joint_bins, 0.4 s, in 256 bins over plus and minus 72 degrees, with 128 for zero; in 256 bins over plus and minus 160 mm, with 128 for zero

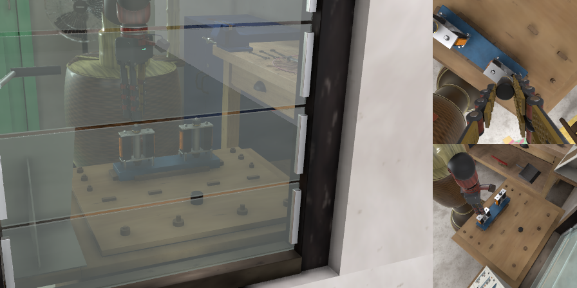R joints 15 -1 38 104 0 38 128, 473 -119 189, 0 0 -100, 60 -80 0, 27. Torso joints 254. Base. Camera 1772 -566 596, -83 43 -34, 45 89 2

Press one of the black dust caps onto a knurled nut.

128 128 128 128 128 128 128 0 128 128 128 128
